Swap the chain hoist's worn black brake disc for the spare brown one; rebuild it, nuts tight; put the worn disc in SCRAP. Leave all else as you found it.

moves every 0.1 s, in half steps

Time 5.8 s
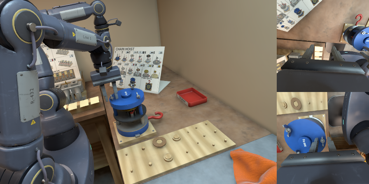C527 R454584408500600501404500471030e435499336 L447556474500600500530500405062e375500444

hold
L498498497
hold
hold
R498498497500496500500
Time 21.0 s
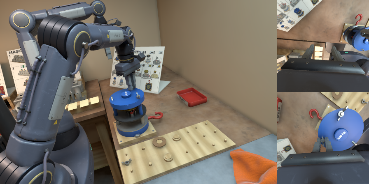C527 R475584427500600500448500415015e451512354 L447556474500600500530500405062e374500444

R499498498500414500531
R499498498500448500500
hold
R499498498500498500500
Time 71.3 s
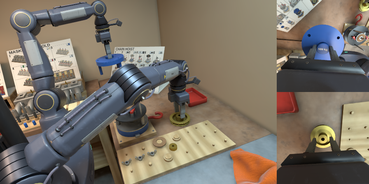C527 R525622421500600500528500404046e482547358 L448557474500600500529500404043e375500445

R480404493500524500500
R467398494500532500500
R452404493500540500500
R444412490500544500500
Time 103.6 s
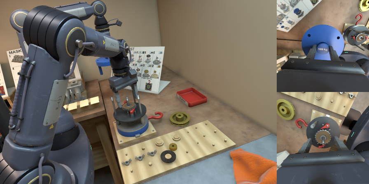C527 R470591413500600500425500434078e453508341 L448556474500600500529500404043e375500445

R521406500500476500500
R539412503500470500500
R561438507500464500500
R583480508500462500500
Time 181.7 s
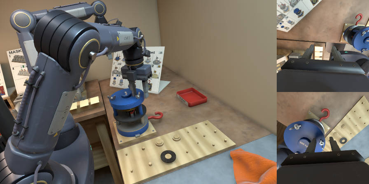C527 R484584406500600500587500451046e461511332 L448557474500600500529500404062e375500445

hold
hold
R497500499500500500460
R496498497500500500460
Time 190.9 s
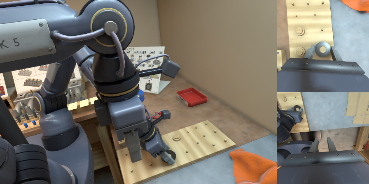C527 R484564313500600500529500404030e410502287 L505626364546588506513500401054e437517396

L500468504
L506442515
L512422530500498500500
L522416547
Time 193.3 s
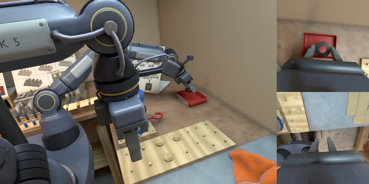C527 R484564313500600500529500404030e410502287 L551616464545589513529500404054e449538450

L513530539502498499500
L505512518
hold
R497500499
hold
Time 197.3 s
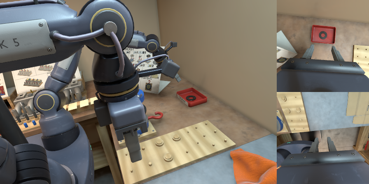C527 R484564313500600500529500404030e410502287 L531594460545588514530500404061e430518451

L497498499
L497498499
hold
hold
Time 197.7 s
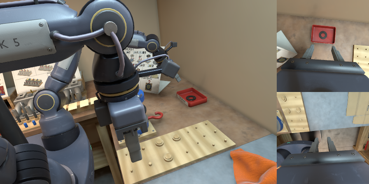C527 R484564313500600500529500404030e410502287 L530594460545588514530500404061e430518451

hold
hold
hold
hold
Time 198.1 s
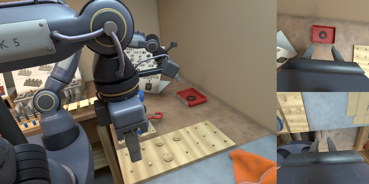C527 R484564313500600500529500404030e410502287 L531594460545588514530500404061e430518451

hold
hold
hold
hold
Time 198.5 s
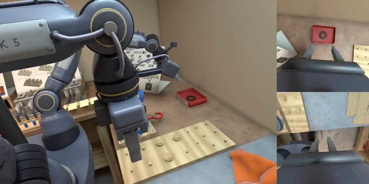C527 R484564313500600500529500404030e410502287 L531594460545588514530500404061e430518451

done
